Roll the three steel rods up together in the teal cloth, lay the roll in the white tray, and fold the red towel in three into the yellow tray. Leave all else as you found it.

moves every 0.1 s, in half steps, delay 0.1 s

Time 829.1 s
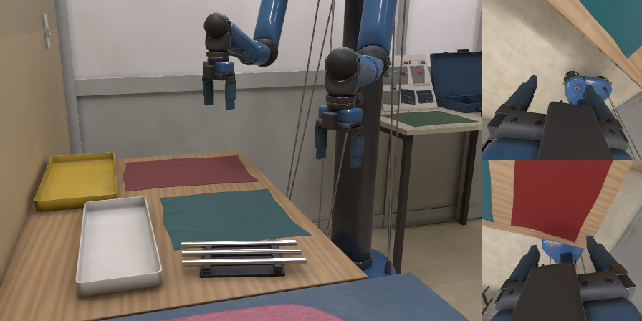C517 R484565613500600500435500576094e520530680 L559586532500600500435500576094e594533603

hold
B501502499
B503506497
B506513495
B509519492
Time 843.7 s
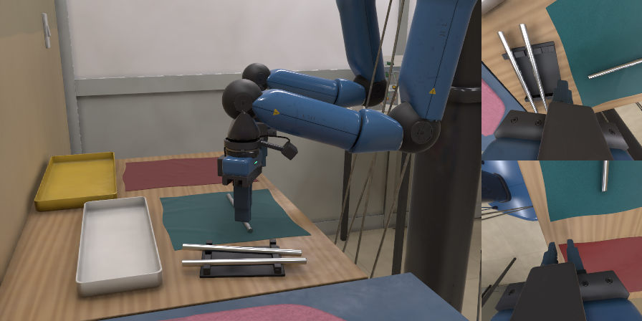C517 R511597564500600500403500476022e588548582 L501596467499600500528501596000e580551471

L495494450500472500500
L498496478498486498500
L499498494
hold
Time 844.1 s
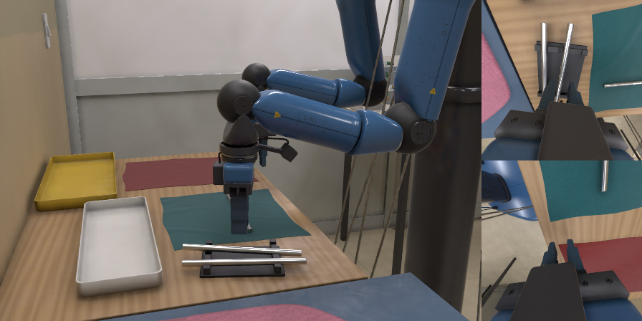C517 R511597563500600500403500476022e588548582 L500594455500600500506500600026e577550469

hold
hold
L502522500500500504500
L502544500501498506500
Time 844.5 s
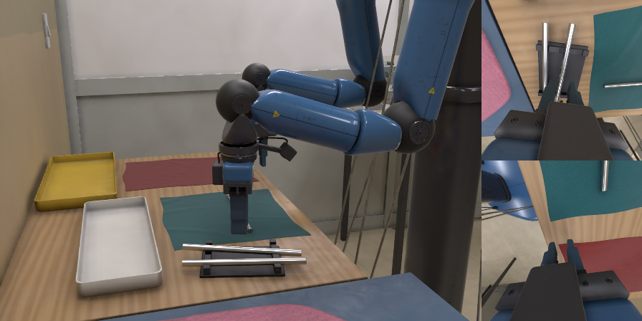C517 R511597564500600500403500476022e588548582 L500594455500600500505500600026e577550469

L504552500501498508500
L504546500501500508474
L502528500
L500510500
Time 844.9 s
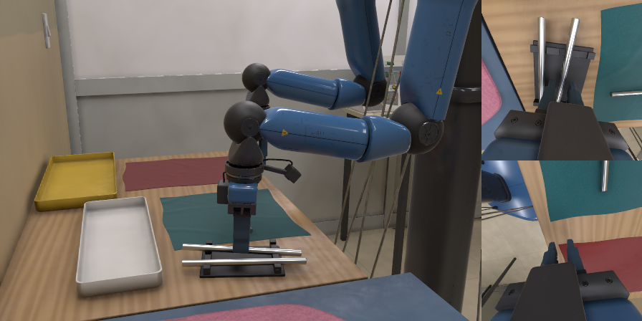C517 R511597564500600500403500476022e588548582 L500605455495600500505500600026e582551470

hold
L500500500
hold
hold
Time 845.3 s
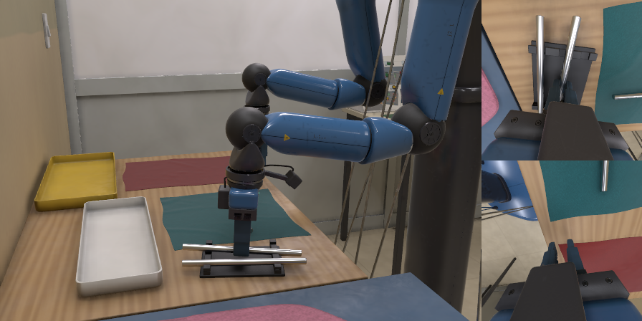C517 R511597564500600500403500476022e588548582 L500606455495600500505500600011e582551470

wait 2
L500464502
L501434510500506500500
L502444538500524500500
L505470570498544498500
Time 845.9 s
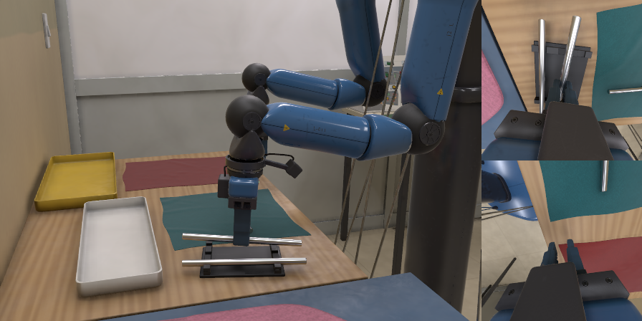C517 R511597564500600500403500476022e588548582 L500599456495600500507500600011e582551470

L509490592498558498500
L511500605500564498500
L509506610500568496500
L509506610500570496500
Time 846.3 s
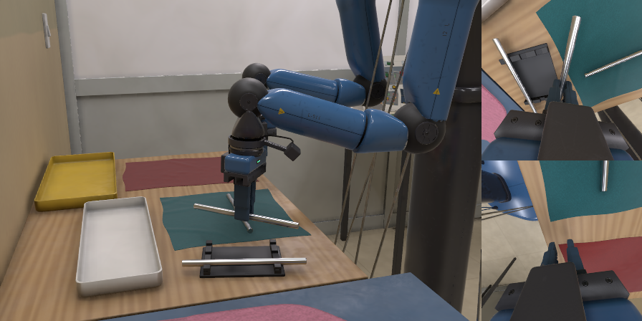C517 R511597564500600500403500476022e588548582 L502596471496600500540501592011e583551472

L509506610500570498500
L511508609500568498500
L509510606500566498500
L508516594500558498500
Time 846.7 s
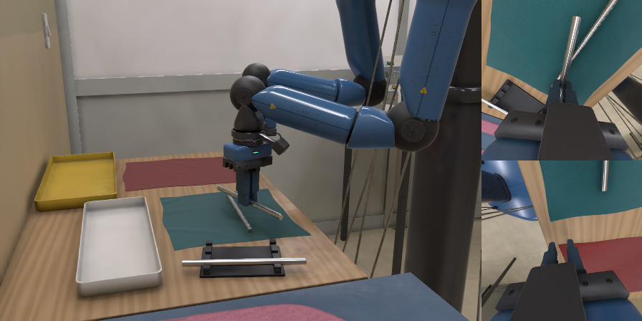C517 R511597564500600500403500476022e588548582 L504598498499600500584501554011e580551475

L505534564500540498500
L503548532502520500500
L501546512502508500500
L500536502500502500510
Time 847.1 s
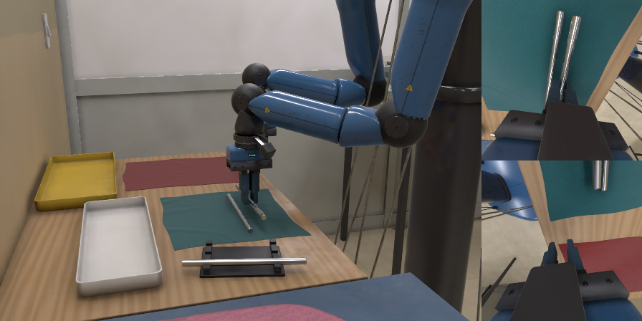C517 R511597564500600500403500476022e588548582 L505605513500600500597500525011e577550479

L500520500500500502506
hold
hold
hold
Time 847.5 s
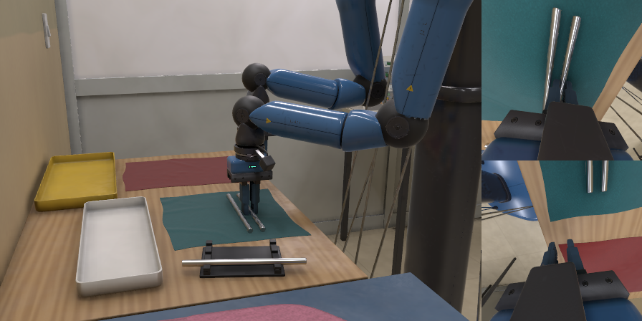C517 R511597564500600500403500476022e588548582 L505610513500600500597500524014e578550479

hold
hold
hold
L500464496500498500500
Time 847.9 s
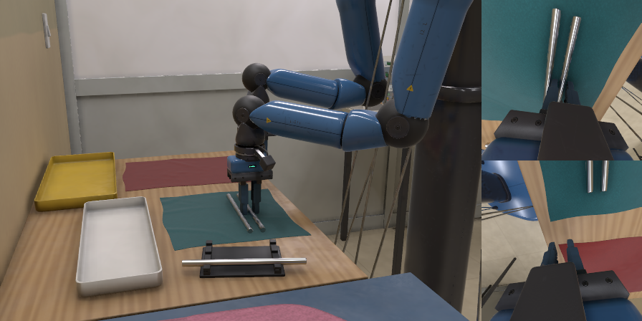C517 R511597564500600500403500476022e588548582 L505610513500600500597500524017e578550479

L499434486500492500500
L497442450500472500500
L495466412500450498503
L492482386500436498500
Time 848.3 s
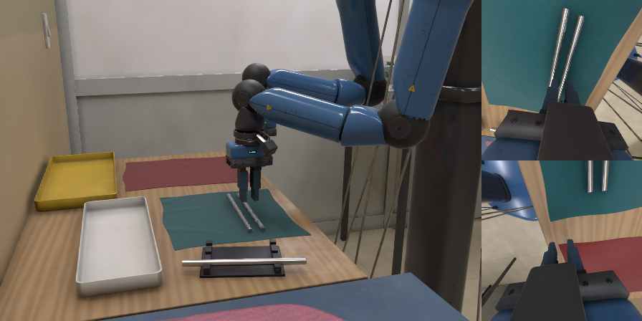C517 R511597564500600500403500476022e588548582 L505600508499600500594501533017e578550478

L489488374500430500505
L491492370500428500500
L493492370498428498500
L491492372498426498500
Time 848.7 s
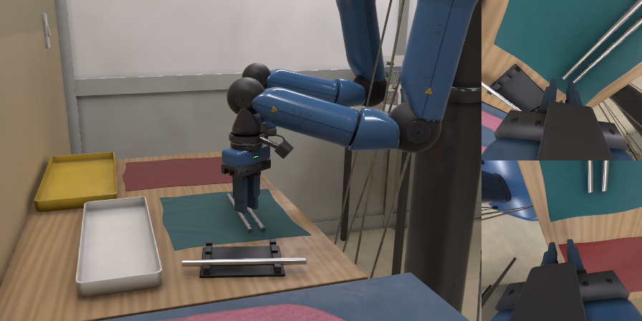C517 R511597564500600500403500476022e588548582 L503597482500600501566499575022e582551473

L489492372498426500504
L491492376498430500500
L492492388498438500500
L496496426498460500500
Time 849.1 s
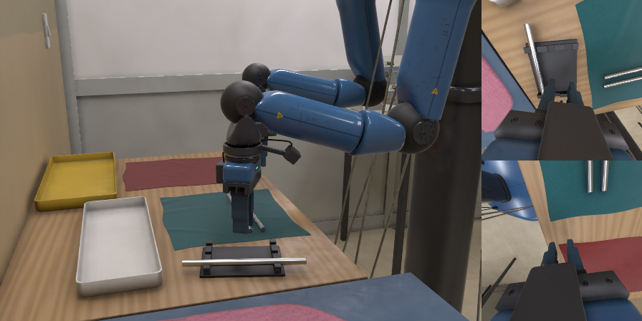C517 R511597564500600500403500476022e588548582 L501595455500600501518499598026e578551469

L498498464498480500500
hold
hold
hold
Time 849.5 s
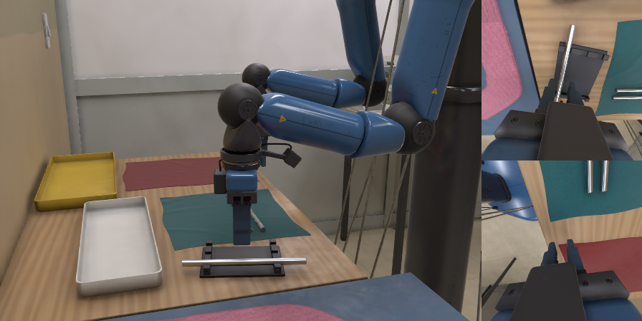C517 R511597564500600500403500476022e588548582 L501594444500600500498500600026e576550467

hold
L500524500
L500546500
L500554500500498500500
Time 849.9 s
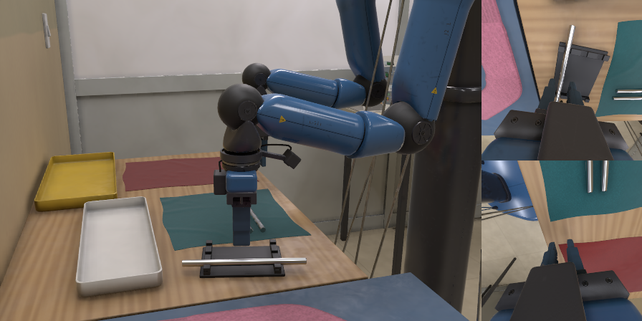C517 R511597564500600500403500476022e588548582 L500595445499600500498500600026e576550467

L500550502500498500474
L502532502
hold
hold
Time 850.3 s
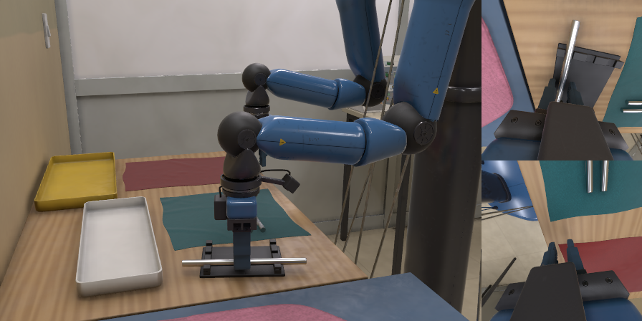C517 R511597564500600500403500476022e588548582 L501607445500600500497500600026e577550468

L500500500
hold
hold
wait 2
L500464504500502500500
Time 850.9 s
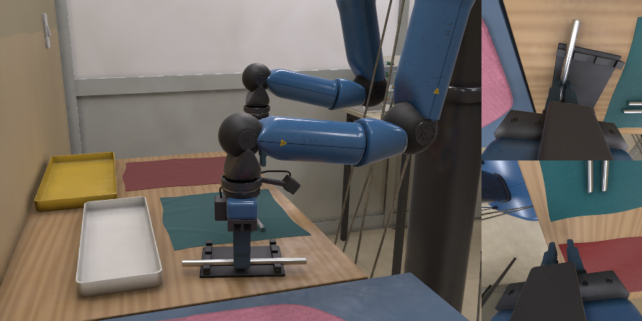C517 R511597564500600500403500476022e588548582 L501607445500600500497500600011e577550468

L501434512500506500500
L507442546500526500500
L515470585500546500500
L519490611500560500500
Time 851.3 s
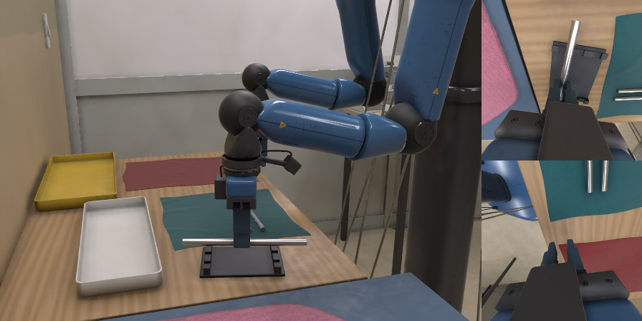C517 R511597563500600500403500476022e588548582 L501597449500600500506500600011e578551469

L521500623500568500500
L519504629502572500500
L519506629502572500500
L519506629502572500500
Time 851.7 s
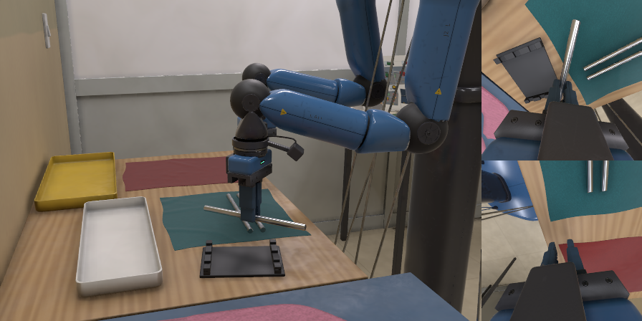C517 R511597564500600500403500476022e588548582 L505597475500600499553501585011e584551472

L521506628502572500500
L521506625502570500500
L518512615500564500500
L512532581500544500500
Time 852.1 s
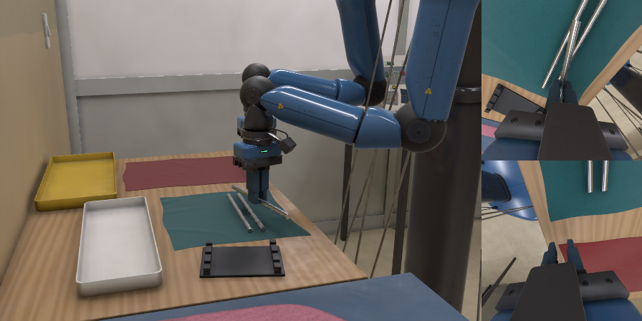C517 R511597564500600500403500476022e588548582 L509598500500600500586500551011e584551475

L507550544502524500500
L502548516
L498538504502502500510
L498520500500500500506
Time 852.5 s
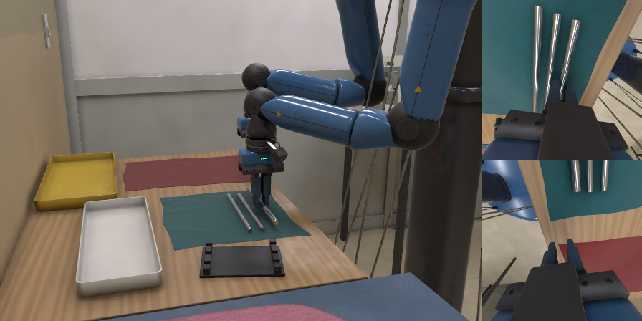C517 R511597564500600500403500476022e588548582 L512607515500600500597500524011e582551477

L500506500
hold
hold
hold
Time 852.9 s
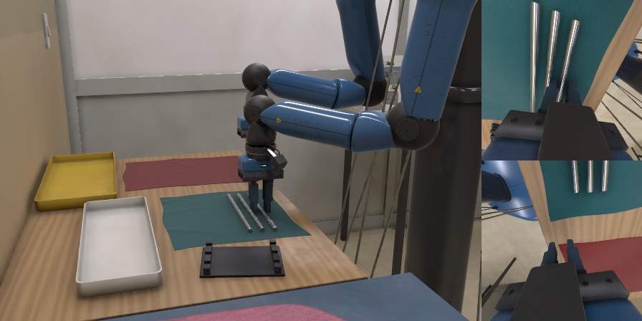C517 R511597564500600500403500476022e588548582 L512610515500600500597500524018e582551477

hold
hold
hold
hold
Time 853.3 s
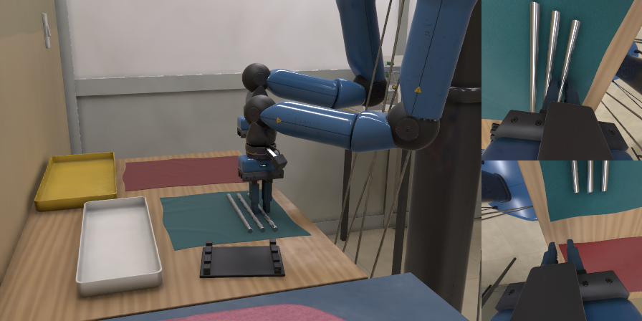C517 R511597564500600500403500476022e588548582 L512610515500600500597500524017e582551477

hold
hold
R502500496 L502474496
R503502490 L509452489
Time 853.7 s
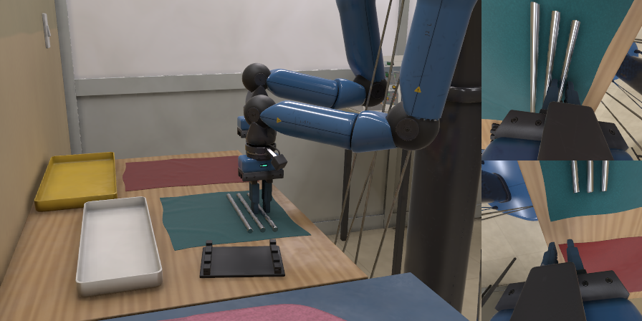C517 R511597564500600500403500476022e588548582 L512610515500600500597500524017e582551477

R509508471 L525462471
R517512452 L541484452500500500503
R520514440 L552496440
R519516436 L554498436500500500505
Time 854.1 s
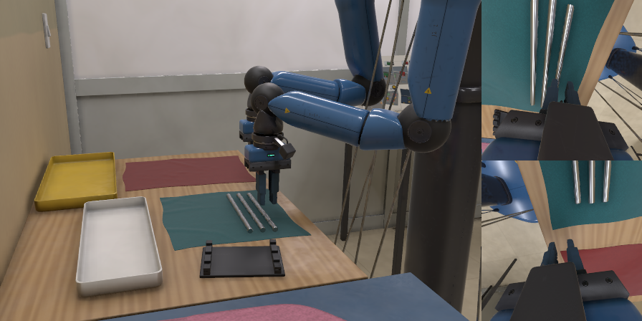C517 R513599558500600500403500476022e587548585 L517603509500600500597500524017e588552474

R518516438 L552500438
R517514446 L545502447
R510510465 L529502465
R504504483 L514500484
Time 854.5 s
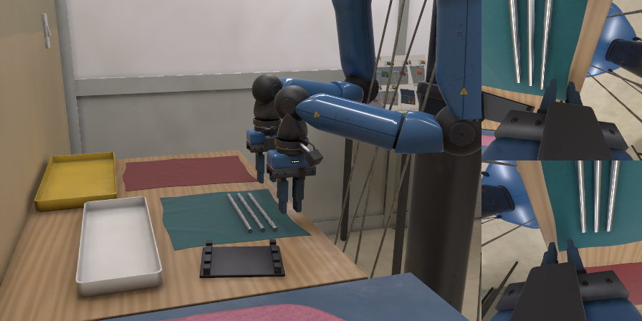C517 R517602546500600501403500476022e583549589 L527603497500600500597500524022e603551468

hold
hold
L500500500
hold
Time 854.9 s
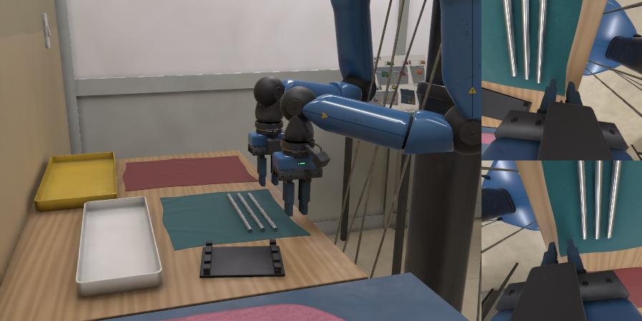C517 R518603542500600500403500476022e582549589 L530603494500600500597500524022e605551467

R500504500 L500504500
R502522500 L502522500
R504540502 L504540500
R504538502 L504540500
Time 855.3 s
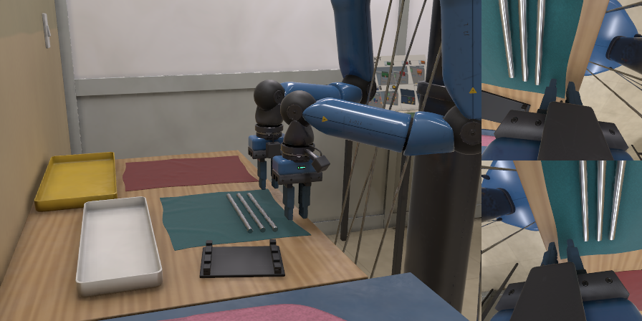C517 R518606542500600500403500476022e582549589 L530606494500600500597500524022e605551467

R500526500500500500494 L500526500500500500494
R496512498 L496512500
R496506498500500500488 L494506499500500500490
R492506499 L492506499500500500490
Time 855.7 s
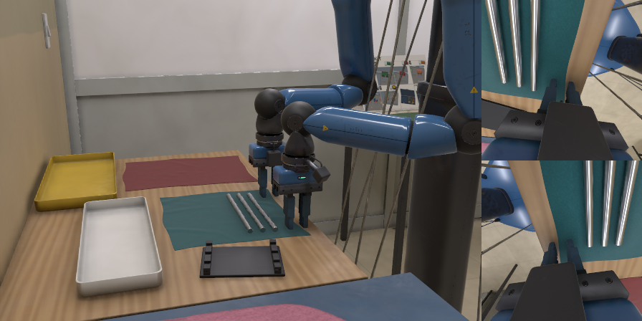C517 R518610542500600500403500476017e582549589 L530610494499600500597501524016e605550467

R492506501500500498495 L494506499500500498494
R492506499500500498495 L492506497500500498494
R494506499 L494506497
hold
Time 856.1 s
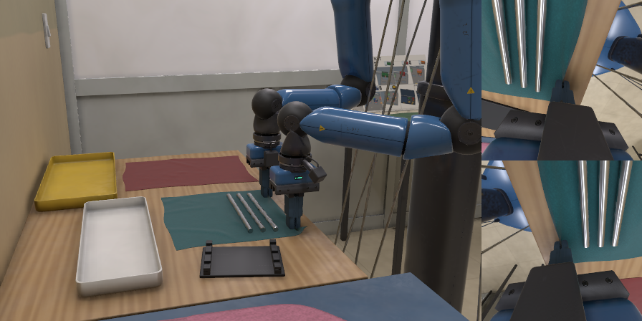C517 R516610542500600500403500476002e581549588 L528610493500600500597500524002e604551468

hold
R496506500 L498506498500500500495
hold
hold
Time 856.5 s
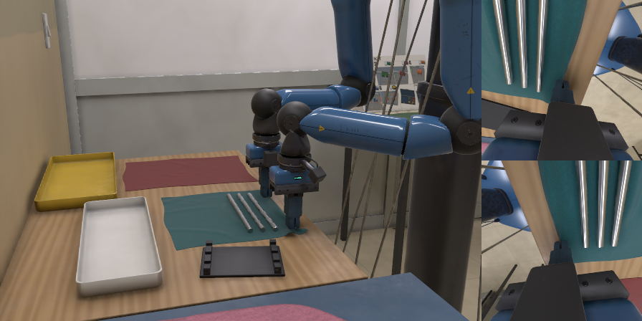C517 R516610542500600500403500476002e581549588 L528610493500600500597500524002e604551468

R490486499 L490486497
R479466496 L481466494
R469454491 L471454493
R465456492 L465456492
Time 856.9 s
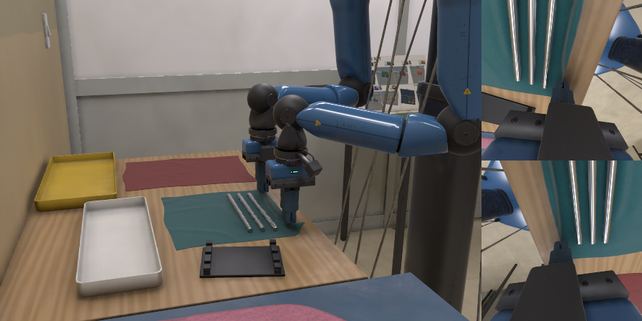C517 R513606541500600500403500476002e580550587 L525606492500600500597500524002e602551469

R459462490 L459462490
R453470489 L453472489
R446484487 L448484487
R444496488 L444496486
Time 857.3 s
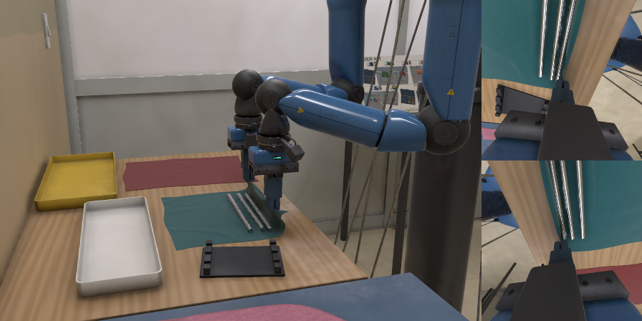C517 R504598539500600500403500476002e572551581 L516598490500600500597500524002e594552471

R448508487 L446508487
R453516489 L453516489
R457522490 L457520490
R463524490500500502500 L463522492
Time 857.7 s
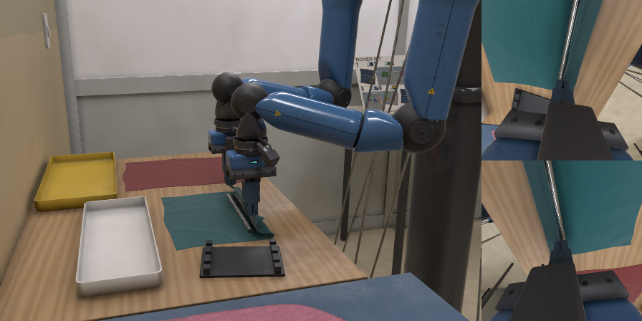C517 R494600536501600500403501476002e562552575 L506600488500600500597500524002e584551473

R471526493 L471526493
R479526496 L479528494
R488524497 L487526495
R492520497 L494520499
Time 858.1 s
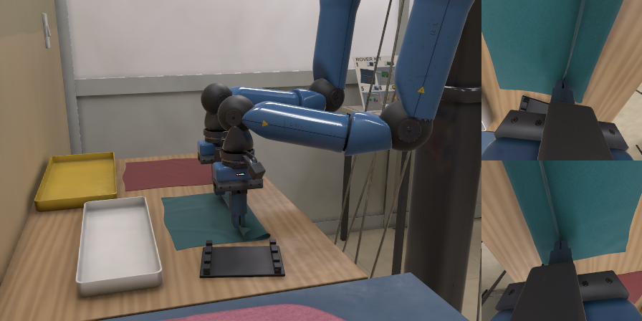C517 R487606535500600500403500476002e557551572 L499606486500600500597500524002e578551474

R496512498 L498510500
hold
L500500500
hold
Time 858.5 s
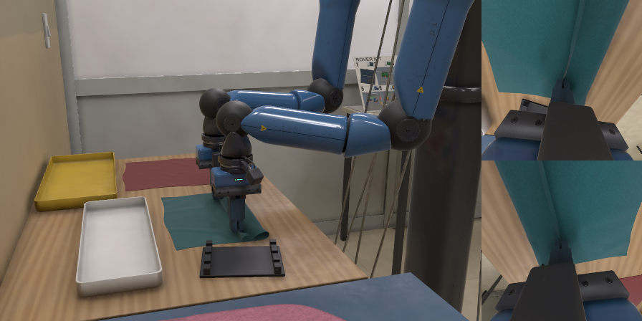C517 R486609534500600500403500476002e556551572 L498608486500600500597500524002e577550474

hold
hold
hold
hold
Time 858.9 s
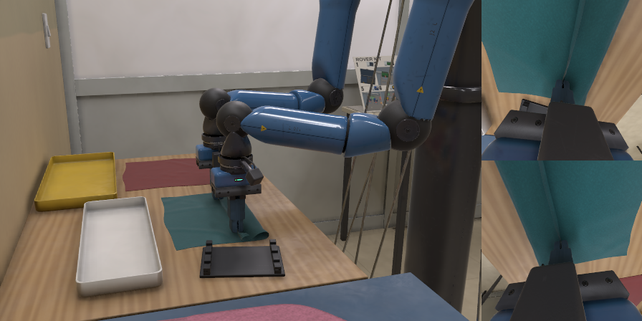C517 R486609534500600500403500476002e556551572 L498609486500600500597500524002e577550474

R494500499500500500514 L492500499500500500514
R483500496500500500519 L481500496500500500520
R467498491 L467498491
R449494489500500500520 L450494487
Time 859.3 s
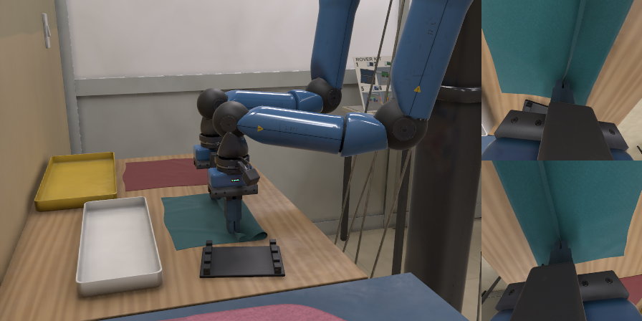C517 R483609534500600500403500476002e555551571 L495609485500600500597500524002e575550474

R426488484 L428488481
R409480477 L409480479
R405478476 L405478478
R413480479 L413480479
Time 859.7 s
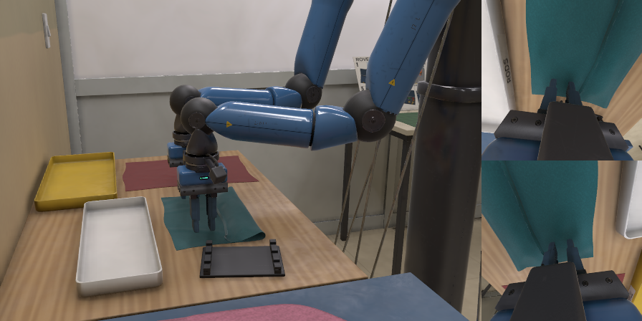C517 R466605529500600500403500476022e541548565 L478605481500600500597500524022e561546475

R444484488 L442484486
R475490495 L475490495
hold
hold
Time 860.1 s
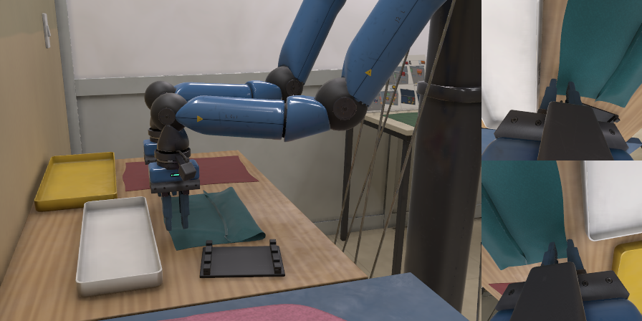C517 R455603527500600500403500476022e529543560 L468603478500600500597500524022e548540474

hold
L498500500
R498504500 L498504500
R500522500 L500522500
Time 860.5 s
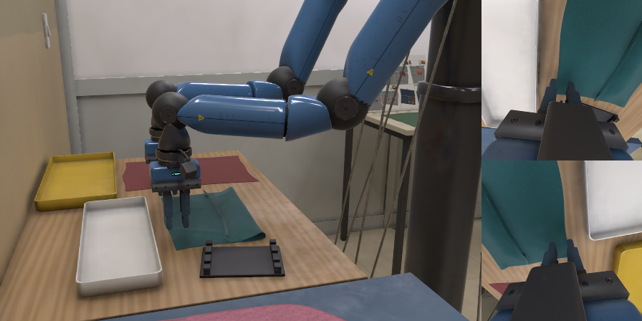C517 R456603527500600500403500476022e529543560 L468603478500600500597500524022e548540474

R502538500 L504540500
R504536502 L504536500
R502524502500500500494 L502524500500500500494
R504512502 L502510502
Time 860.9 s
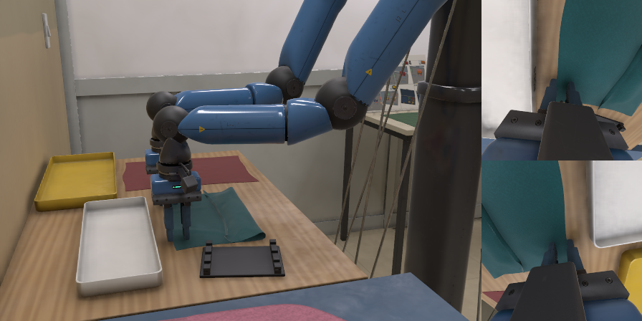C517 R456610527500600500403500476022e528543560 L468610478500600500597500524022e547540474

R506504501500500500490 L506504501500500500490
R508504501500500500490 L508504501500500500490
R508504501500500500490 L508504501500500500494
R508504503500500500494 L510504503500500498494
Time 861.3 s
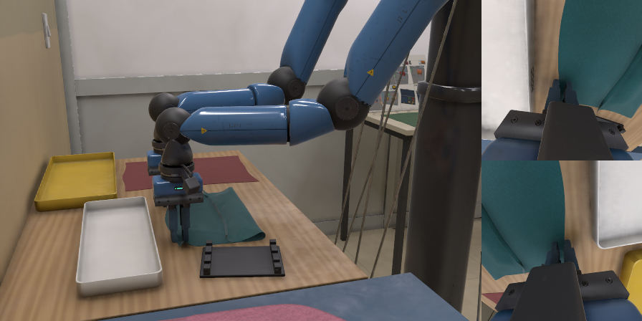C517 R457610527500600500403499476012e529543560 L469610479499600500597501524012e548540474

R510504503500500498494 L510504503500500498494
R508504501500500498494
R502504502502500500495 L504504500500500500495
hold
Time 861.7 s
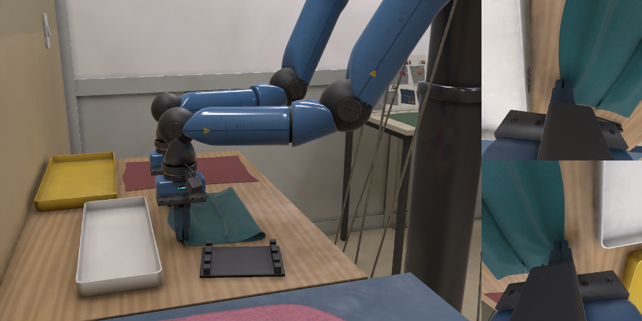C517 R458610527500600500403500476003e531544561 L470610479500600500597500524001e549541474

hold
hold
R502504502
hold
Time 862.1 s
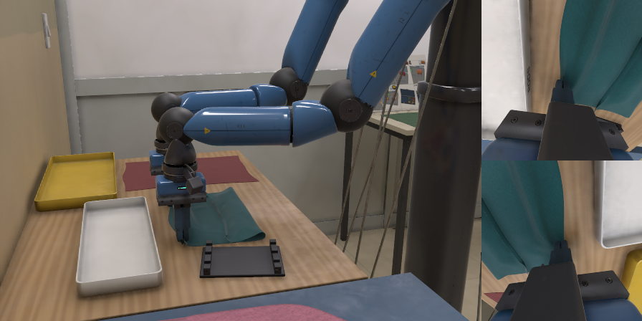C517 R458610527499600500403500476001e531544561 L470610479499600500597501524001e550541474

hold
R517484504 L516484502
R533462509500500500500 L533462507500500500500
R547442511499498506500 L547442511499500506500
R562432514497498510500 L562432514497500510500
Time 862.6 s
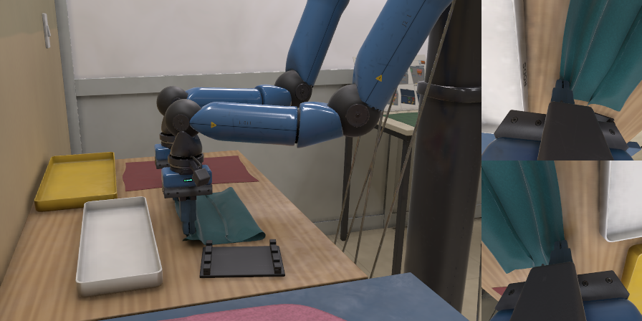C517 R463605529499600500403499476001e535546562 L474605480499600500597501524001e554543475

R570426517495500515500 L572426517495500515500
R574430518496500517500 L576430518495500515500
R583450522497500512500 L584450519497500512500
R593472523499500508500 L593472521499500508500
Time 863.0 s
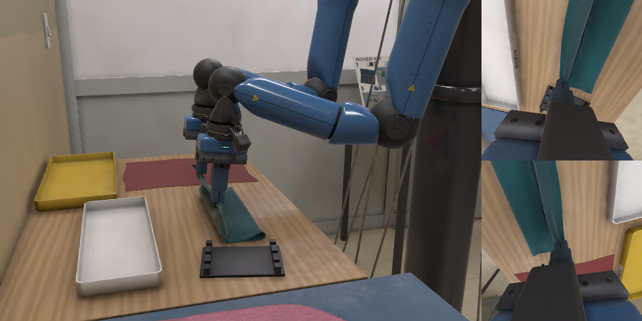C517 R478590532487599497404487476001e552551570 L490590484488599497596513524001e572549475

R599494524499500506500 L597494522499500506500
R599512524 L599512524
R591532521500500502500 L591532523
R576548518 L576548518500500500500
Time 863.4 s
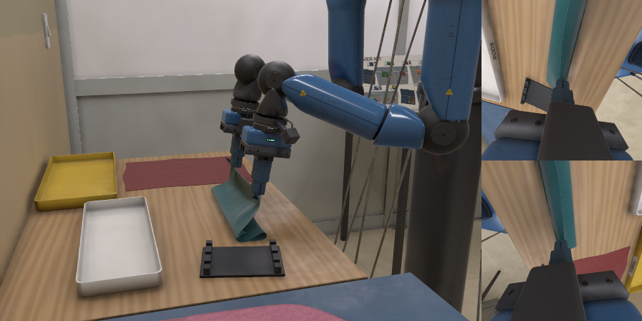C517 R497589537484599496404483476001e572551581 L509589488483599496596517524001e593552472

R562556516 L562556514
R550556513 L549556511500500500500
R541552510 L541552510
R533544509500500500519 L535544508500500500519
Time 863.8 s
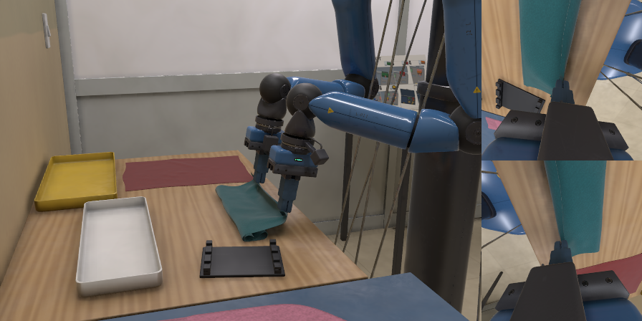C517 R512602541483599496404483476001e584548592 L524602492483598495596517524001e607550466

R521526506 L523526506
R510508503 L510510501
hold
R500500500 L500500500
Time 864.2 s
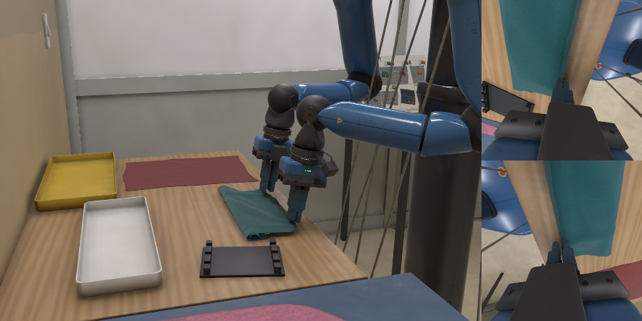C517 R516607542483598496405483476016e587546596 L528607493483598495596518524006e611549463

hold
hold
hold
hold
